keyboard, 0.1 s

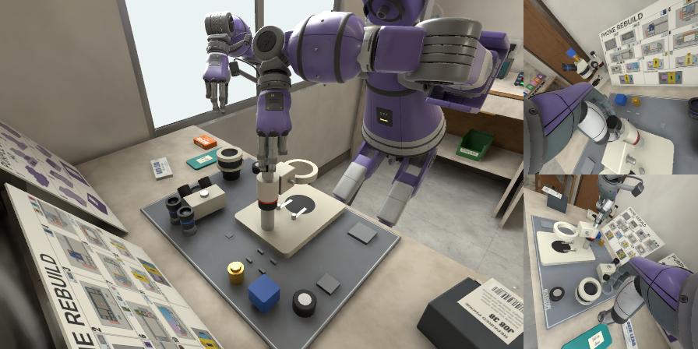R -117 297 820, -1 100 1, -10 1 -100, 54, tips 15 13 125, 23 82 125, 6 81 125, -10 40 66. L 8 305 510, 0 100 0, -1 0 100, 24, tips 15 -27 124, 24 -66 125, 6 -67 125, -10 -40 61. Base. Camera 514, -1 55 83, 100 1 0

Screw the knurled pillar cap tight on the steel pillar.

L> e10 x14 thumb 0 1 0 index 0 -1 -1 middle 0 -1 -1
